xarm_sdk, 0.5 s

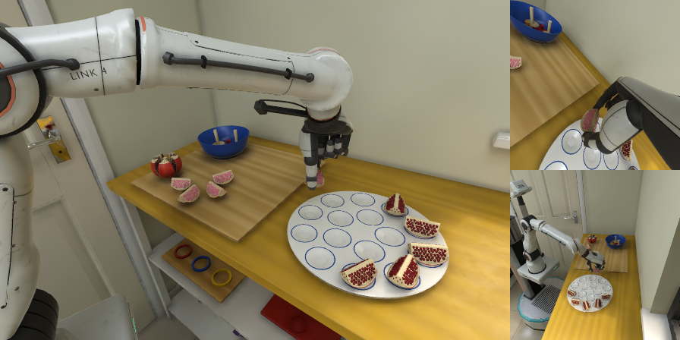R 685 76 106, -1 1 -100, 76 65 0, 36, tips 21 27 177, 21 106 178, 9 64 89, -14 60 80, -31 60 72. Base. Camera 282 -365 452, 41 77 -48, 86 -51 -9
arm.set_servo_cartesian([684.9, 76.5, 105.9, -179.8, -0.7, 130.3])
arm.set_gripper_position(227)
arm.move_thumb(21.4, 27.3, 176.5)
arm.move_index(21.4, 106.2, 177.9)
arm.move_middle(8.8, 63.7, 89.1)
arm.move_ring(-14.0, 60.1, 79.7)
arm.move_little(-31.2, 59.7, 72.4)
base.move(0.0, 0.0, 0.0)

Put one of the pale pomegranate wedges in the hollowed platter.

arm.set_servo_cartesian([741.7, -22.2, 79.9, -179.7, 0.0, 122.5])
arm.set_gripper_position(132)
arm.move_thumb(21.8, 34.0, 175.9)
arm.move_index(22.0, 99.4, 177.2)
arm.move_middle(8.8, 63.2, 89.4)
arm.move_ring(-14.2, 60.4, 79.3)
arm.move_little(-30.7, 59.7, 72.5)
base.move(0.2, 0.2, 0.0)
